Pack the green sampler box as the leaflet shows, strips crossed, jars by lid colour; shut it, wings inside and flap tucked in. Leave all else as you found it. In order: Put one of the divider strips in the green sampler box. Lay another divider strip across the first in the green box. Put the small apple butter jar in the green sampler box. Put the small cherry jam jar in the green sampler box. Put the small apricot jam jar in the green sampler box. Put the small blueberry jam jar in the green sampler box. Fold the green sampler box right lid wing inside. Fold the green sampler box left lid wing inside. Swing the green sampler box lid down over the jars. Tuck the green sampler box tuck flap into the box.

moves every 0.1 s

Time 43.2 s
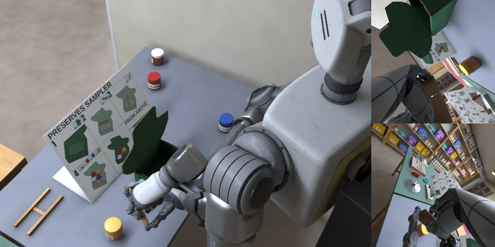C549 R468785412478597511414487450010t516536634i526562635m507562635r489543571e562745481 L464792417413504450550500413104t508516629i525380631m507383633r489381629e520766337

Rt500503501i500495500m500495500 Lt496490502i499510504r500506502
Rt500503501i500495500m500495500 Lt496490502
Rt501504500i499500500m500500499 Lt496490501i499509503
Rt501506500m500501500 Lt496492501i499507503m500504501
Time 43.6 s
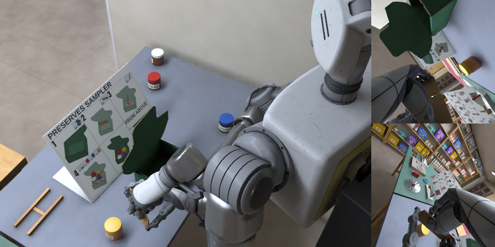C549 R468784412478597511414487450004t517540635i526560636m507560635r489543571e562745481 L464792417413504450550500413104t508516629i525380632m507383633r489382629e521766338

Rt501506500m500501500 Lt496494501i499506502m500503501r500504501
Rt501505500 Lt496495500
Rt500502499i500497499m500498499 Lt496496500r500503501
Rt500506497i500494498m500496498r500500498 Lt496496500i500506502m501503500
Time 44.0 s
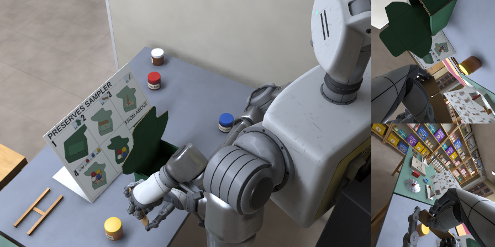C549 R468784412478597511414487450001t517543635i525560636m507560635r489543571e562745481 L464792417413504450550500413104t508517629i525380632m507383633r489381629e520766338

Rt501510496i499493498m499494497r500500497 Lt496494501i500507502r500504501
Rt501510496r500500497 Lt498497500i500503501m500501500r500502501
Rt501510496r500500497 Lt500499500i500499500m499500500r500499500
Rt501510497i499494498m500495498r500500497 L505499502t500499500
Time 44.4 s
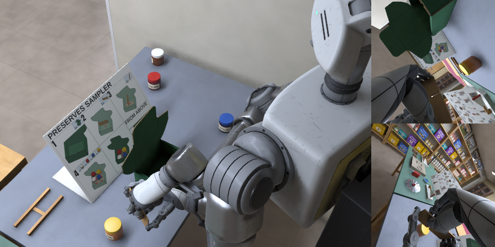C549 R468785412478597511414487450000t517544634i525559636m506559635r489543567e562745481 L464792417413504450550500413104t508518628i525379631m507382633r489380629e520766338

Rt501510497r500500497 L513499506t500500501r500501500
Rt501510496r500500497 L522498511r500501500
Rt501511496m500497499r500501497 L528497515
R502494503t501510496i498493497m500498499r500501497 L527498514t500498500
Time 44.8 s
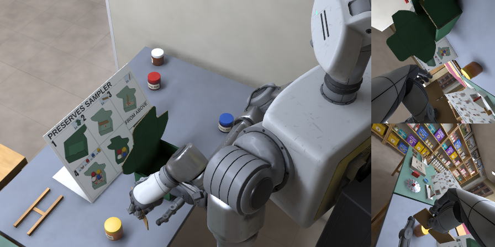C549 R469784412478597511414487450000t518544634i526559636m507559635r489544563e562745481 L473791422413504451550500413104t508518629i525380631m506383633r489381629e525767342

R504485509500498500500t500510497 L522498511i500500499m500499499r500499499
R507474517501495499500t500510497m500496498r500501498 L514499507t500498501i500501500
R510466526501493499500t500510497 Lt500500501
R512462534501492498500t500510496r500502499 Li500501500
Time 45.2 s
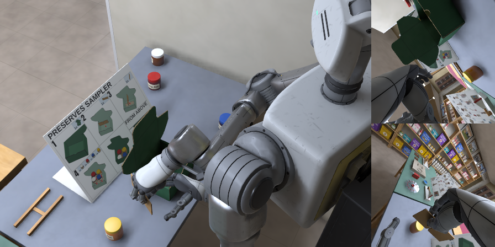C549 R471773420478597511418488444000t517544634i525559635m507559635r489545561e561740491 L477791424413504450550500413104t508516630i525380631m506381632r489380628e528768345

R514465539502490498500t500510496
R516470544502489498500t500510496
R518477548502488497500t500510497
R519485550503487497500t500510497e519452549
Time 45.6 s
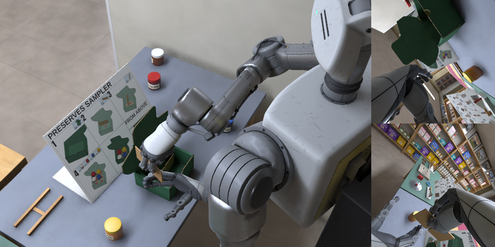C549 R477762439479597511428492431000t517544634i525559635m507559635r489547560e566724511 L477791424413504450550500413104t508516630i525381631m506381632r489380628e528768345

R518492552502487497500t500510497
R518503551502487497500t500510496
R517515548502488497500t500510496
R515528541502490497500t500510496
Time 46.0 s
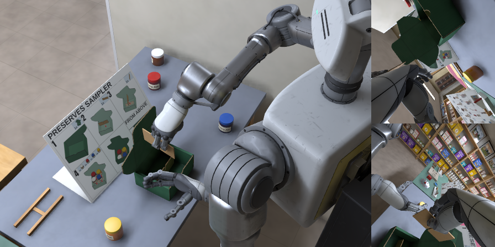C549 R484765460481598510442497419000t517544634i525559635m507559635r489547560e575707527 L477791424413504450550500413104t508516630i525381631m506381632r489380628e528767345

R512539532501492498500t500510497 L501499499
R509546523501494499500t500510497
R507550518501495499500t500510497i499495498
R507551515501496499500t500510496
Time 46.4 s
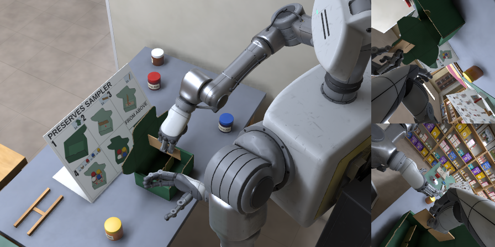C549 R487785470481598509449499414000t517544634i525559635m507559635r489547560e580708528 L478791424413504450550500413104t508516630i525381631m506381632r489380628e529767345

R506549515501496499500t500510496
R506541513501497499500t500510497i499494498
R504529509501498500500t500509497
R503517505501499500500t500510497
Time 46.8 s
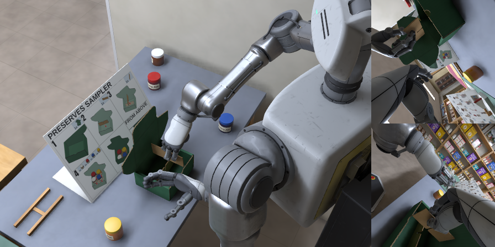C549 R489801475482598510453500412000t517544634i525559635m507559635r489547560e579712526 L478791424413504450550500413104t508516630i525381631m506381632r489380628e529767345

Rt500510497
R501501500t500510497
R501499499t500510496
Rt500510496
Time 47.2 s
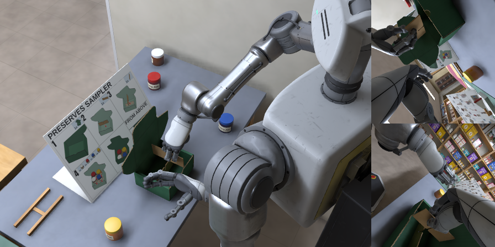C549 R489802476482598510453500412000t517544634i526559635m507559635r489547560e579713526 L478791424413504450550500413104t508516630i525381631m506381632r489380628e529767345

Rt500509496
Rt500509497
R500499498t500510497
Rt500510497 L500500499
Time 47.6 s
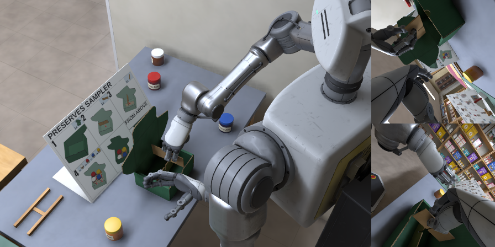C549 R489802475482598510453500412000t517544634i525559635m507559635r489547560e579713526 L478791424413504450550500413104t508516630i525381631m506381632r489380628e529767345

Rt500510497
Rt500510497
Rt500510496 L501499499
R500500500499499500500t500510496
R497507503497498503500t500510496
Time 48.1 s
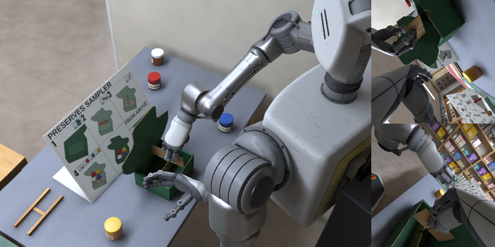C549 R489803476482598509453500412000t517544634i525559635m507559635r489547560e578712526 L478791424413504450550500413104t508516630i525381631m506381632r489380628e528767345

R494515506494497505500t500510497
R495520505495498505500t500509497
R497520503497499503500t500510497
R500518500t500510497
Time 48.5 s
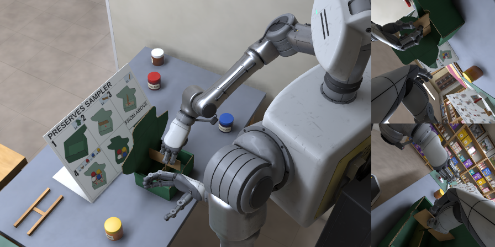C549 R486810477476597502456491411000t517544634i525559635m507559635r489547560e576715523 L477791424413504450550500413104t508516630i525381631m506381632r489380628e529767345

R500513499t500510497
R501514499t500510496
R501518500t500510496e497511492
R501522499t500509497e496514489
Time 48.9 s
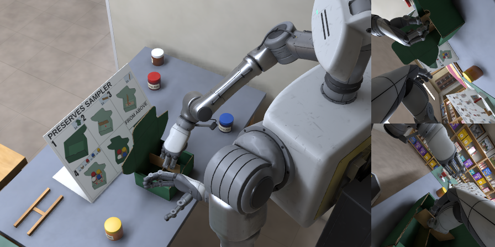C549 R486817478476597502456491411000t517544634i525559635m507559635r489547560e575719520 L478791424413504450550500413104t508516630i525381631m506381632r489380628e529768345

R501524499t500509497
R501519499t500510497
R501512499t500510497
R501505500t500510497
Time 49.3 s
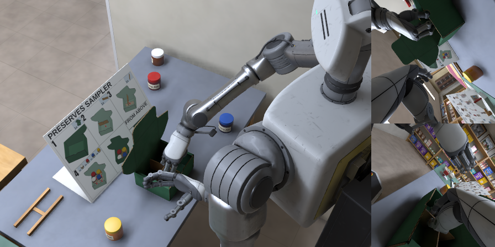C549 R486826478476597502456491411000t517544634i525559635m507559635r489547560e575726516 L477791424413504450550500413104t508516630i525381631m506381632r489380628e529768345

Rt500510496
Rt500509496
Rt500509497
Rt500507498i499495499m499497499 L499499499
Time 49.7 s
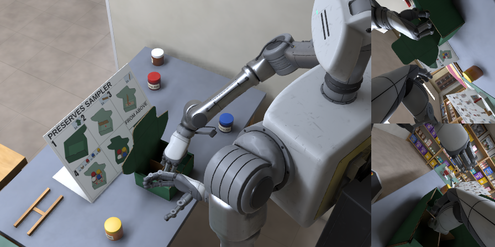C549 R486826478476597502456491411000t517544634i525559635m507559635r489547560e575726515 L477791424413504450550500413104t508516630i525381631m506381632r489380628e528768345

Rt500503500i500499500m500499500 L490498494501500499500
R501500499t500500499i500501500m500501500 L479497489
Rt500500499 L466496483501500499500
R500498499t500499500i500501500m500501500 L457494478502500498500
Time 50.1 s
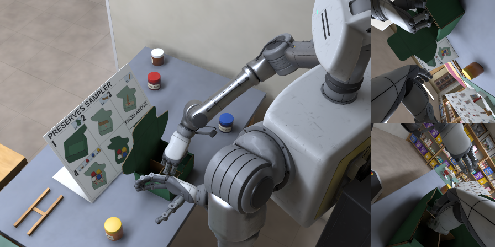C549 R487826478476597502456491411001t517543634i526560636m507560635r489547560e575726515 L469790420413506450550500413104t508516630i525381631m506381632r489380628e524767340

R500489499t500499500i500501500m500501500 L453494476502501498500e470491475
R501479499t500497500i500503500m500503500 L452494476502501498500e468490476
R501469499t499493500i500506500m500507500r500499503 L452493476502501498500e470488477
R501462501500501500500t498490500i500509500m500509500r500499506 L453493476502500498500e473487478
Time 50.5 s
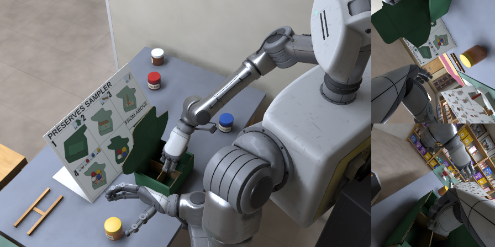C549 R486819477476597502456491411008t517539634i526563636m507564635r489546561e575720520 L448788410413510451549501413104t508516630i525381631m506381632r489380628e512762329

R503456505499503501500r500499506 L453493476502500498500
R505452509498506501500r500499506e515470522 L452493476502501498500
R507450514497509501500r500498504 L453493475502501498500
R507450517496511502500r500498503 L453493475502501498500
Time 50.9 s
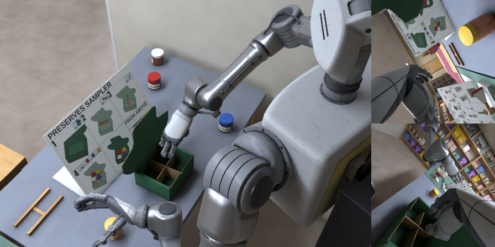C549 R487799481475597502449489415023t515532634i526570636m507570635r489544569e581708529 L428786399413514452548502413104t508516630i525381631m506381632r489380628e501756320

R508450519496511502500r500499502 L453493476502501498500
R509450520496512502500t500499500 L452493477502500498500e472480486
R508451520496512502500 L452493476502500498500
R508451520496512502500 L452492477502501498500
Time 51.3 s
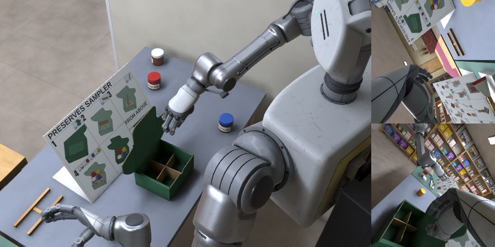C549 R490778490473596501436483425023t515531634i526570636m507570635r489543571e596702535 L407783389414518453548503412104t508516630i525381631m506381632r489380628e490747313

R508451520496512502500 L454488482503501497500
R508450520497512502500 L459482491504501495500
R508451520497511502500 L480475511505501494500e479490502
R508451521496511501500 L504470531505502494500
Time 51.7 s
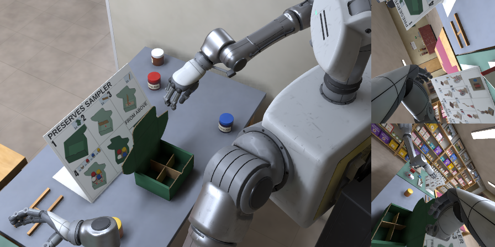C549 R492757498471596502425478438024t515530634i526570636m507570635r489543571e607696538 L391777386414526456547505412104t508516630i525381631m506381632r489380628e481740311

R509450521496512502500 L520470541505502494500
R509450520496512502500 L526471542505501494500
R509451519496512502500 L528473542504501495500e493513527
R508451519497512501500 L527473542504501495500e491513531
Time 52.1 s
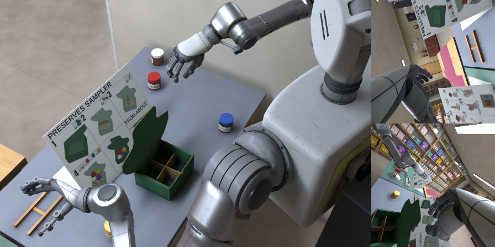C549 R495736507469595501416473454024t515530634i526570636m507570635r489543571e617687540 L400766404416537460546507411104t508516630i525381631m506381632r489380628e478745319

R507451519497511501500 L526474541504501495500e492514534
R507451519497511502500 L526474541505501495500e493516538
R507453518497511502500 L526473541505501495500
R507456516497510502500 L526473541504501495500
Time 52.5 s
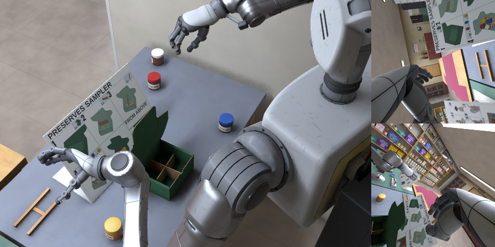C549 R498716515467594502410469470024t515530634i526570636m507570635r489543571e623678541 L410755422419545464545509411104t508516630i525381631m506381632r489380628e475751334

R506465513498508501500 L526473541504501495500
R504476508498506501500 L526474541505502495500
R503488504 L526474540505501494500e495506553
R501496500 L526474540505501494500e495503555
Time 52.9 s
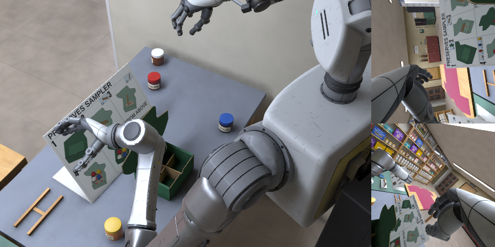C549 R499706519466594502408467479024t515530634i526570636m507570635r489543571e626672541 L421745440422554469544512411104t508516630i525381631m506381632r489380628e473755355

L526475541505501494500
L526477541505502494500
L528482541505502493500
L531489540506502492500
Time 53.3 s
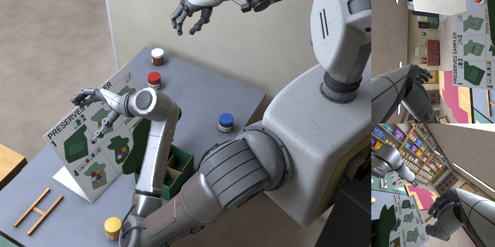C549 R499706520466594502408467479024t515530634i526570636m507570635r489543571e626672541 L432736458427563474543514411104t508516630i525381631m506381632r489380628e474756379

L532500536508502491500
L530510531509502491500e520505524
L523512523507502492500
L515510514505501494500
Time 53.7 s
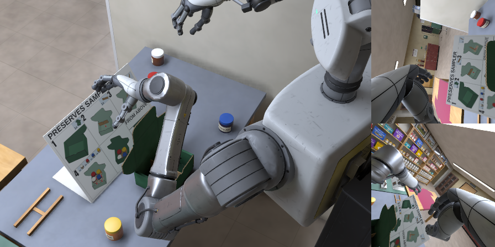C549 R500706520466594502408467479024t515530634i526570636m507570635r489543571e626672541 L444739473435574483543518412104t508516630i525381631m506381632r489380628e482758391

L508506506503501497500
L502502501
hold
hold
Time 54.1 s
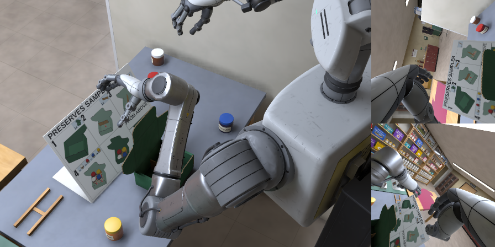C549 R499706520466594502408467479024t515530634i526570636m507570635r489543571e626672541 L446741475436576486543519412104t508516630i525381631m506381632r489380628e484758392

hold
hold
hold
L500499497
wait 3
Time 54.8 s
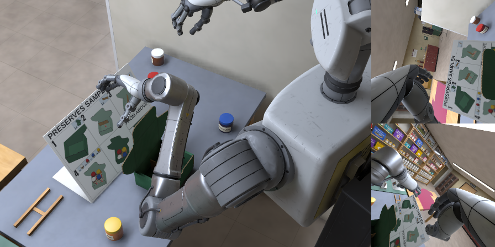C549 R499706520466594502408467479024t515530634i526570636m507570635r489543571e626672541 L446741475436576486543519412104t508516630i525381631m506381632r489380628e484758391

R500499498 B502499504
B506497517
B513494534
B519491550
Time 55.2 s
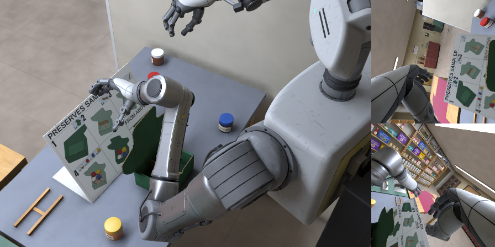C549 R491705517466594500410467472024t515530634i526570636m507570635r489543571e618672545 L440740469437576482548519415104t508516630i525381631m506381632r489380628e483758389

B524489560
B526488567
R500499498 B526488567
B523489561
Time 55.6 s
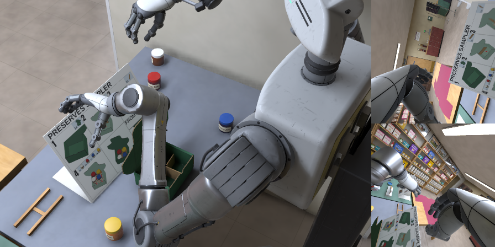C549 R463706510467594493416467456024t515530634i526570636m507570635r489543571e585672561 L423741453442576470564519425104t508516630i525381631m506381632r489380628e482758382

L502498496 B519491550
B513493535
B506496517
hold
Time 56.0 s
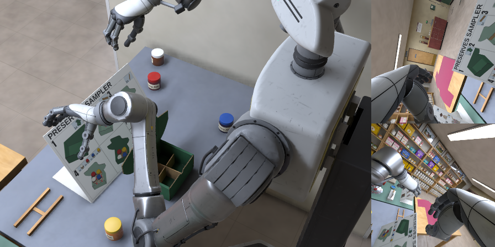C549 R452706504468594491421468449024t515530634i526570636m507570635r489543571e565672567 L417741444445576465570519431104t508516630i525381631m506381632r489380628e482759378

hold
hold
hold
hold
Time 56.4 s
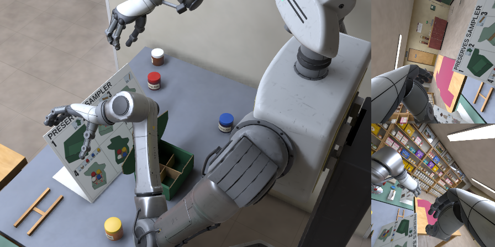C549 R453706504467594491421467449024t515530634i526570636m507570635r489543571e565672567 L418741444445576465570519431104t508516630i525381631m506381632r489380628e482758378

hold
hold
hold
hold
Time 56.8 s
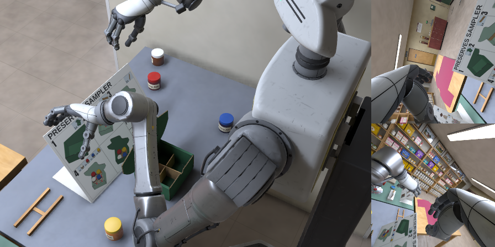C549 R453706504467594491421467449024t515530634i526570636m507570635r489543571e565672567 L418741444445576465570519431104t508516630i525381631m506381632r489380628e482758378

hold
R500500499 L500500499
R500504498e498505500 L500504499e499504501
R501510498e498512500 L500510499e499511501
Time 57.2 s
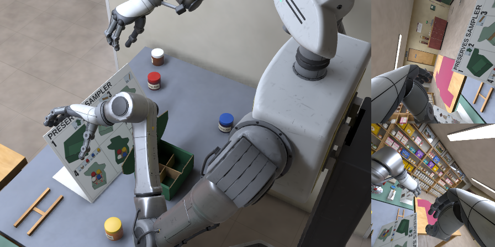C549 R453707504467594491421467449024t515530634i526570636m507570635r489543571e565673567 L418742444445576465570519431104t508516630i525381631m506381632r489380628e482759378

R501517498e498518500 L501517498e499518501
R501522499e498522500 L501522498e499521500
R500526499e498526500 L501526499e501523498
R500525498e498526500 L500525499e501522499
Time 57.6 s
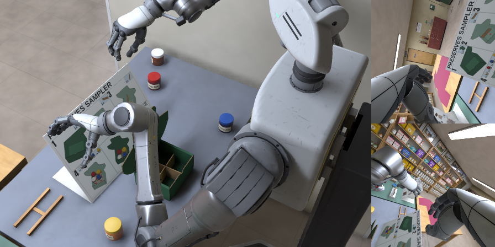C549 R453717504467594491421467449024t515530634i526570636m507570635r489543571e565682567 L418752444445576465570519431104t508516630i525381631m506381632r489380628e482768378

R501522498e498523500 L500522499e500521500
R501520498e499521500 L501521498e500521500
R501520499e498521500 L501520498e499521500
R501520498e498522500 L501520499e499521501
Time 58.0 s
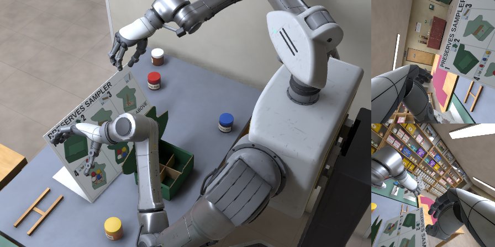C549 R453727504467594491421467449024t515530634i526570636m507570635r489543571e565692567 L418762444445576465570519431104t508516630i525381631m506381632r489380628e483777377

R501520498e498522500 L500520499e499521501
R500520498e498521500 L500520499e499521501
R500520499e498522500 L501521499e499521501
R501520499e498522500 L501521499e499521501
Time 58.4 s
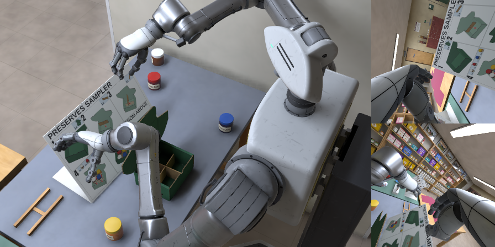C549 R453736504467594491421467449024t515530634i526570636m507570635r489543571e565701567 L418771444445576465570519431104t508516630i525381631m506381632r489380628e483786377

R501521499e499522500 L501521498e499521501
R501520498e498521500 L500519498e499521501
R501518498e498520500 L500518499e498520502
R500513498e498517500 L500514499e496518504
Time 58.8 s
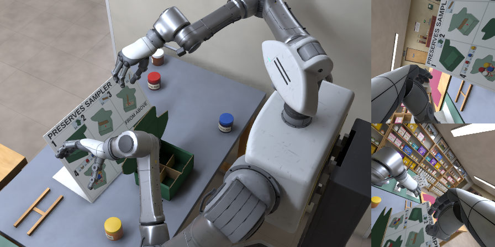C549 R453744504467594491421467449024t515530634i526570636m507570635r489543571e565710567 L418779444445576465570519431104t508516630i525381631m506381632r489380628e482795378

R500508499e498511500 L501508499e496512503
hold
hold
hold
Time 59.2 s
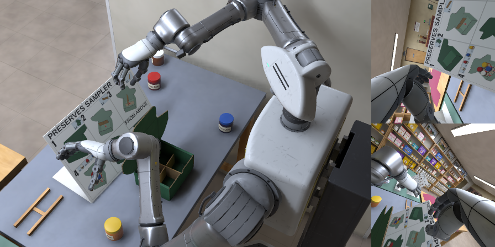C549 R453745504467594491421467449024t515530634i526570636m507570635r489543571e565712567 L418781444445576465570519431104t508516630i525381631m506381632r489380628e481798378

hold
hold
Ri500502500
Rt498492502i499511502m499492494
R501499498t496478503i497526503m498480477
